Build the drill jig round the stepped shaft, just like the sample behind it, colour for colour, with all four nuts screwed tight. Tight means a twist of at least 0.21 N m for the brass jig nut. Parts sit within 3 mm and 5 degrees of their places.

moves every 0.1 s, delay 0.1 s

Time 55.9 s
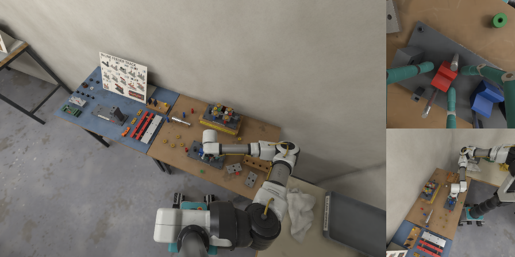C563 R534782342510599497409510540046t500462700i521513700m478513700e610687313

hold
Ri500499500m500499500
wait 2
R499492499
R498483499t500501500
R498467500
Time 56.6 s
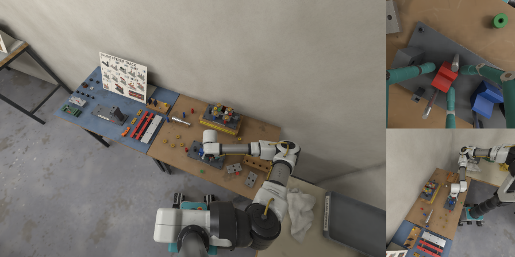C563 R534780342510599497409510540044t500464700i521512700m478512700e610685313

R497455501500502501500
R492448509501506502500
R484449519502513504500
R472461534503522505500
R462474546505530507500e477495518
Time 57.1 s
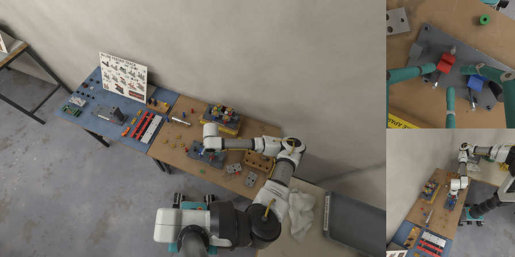C563 R530762346506600498413506548044t500464700i521512700m479512700e610678316

R455487555507536508500e469503520
R451494559508539509500
R450498559510540508500
R449500559511540507500
R449505559513540506500
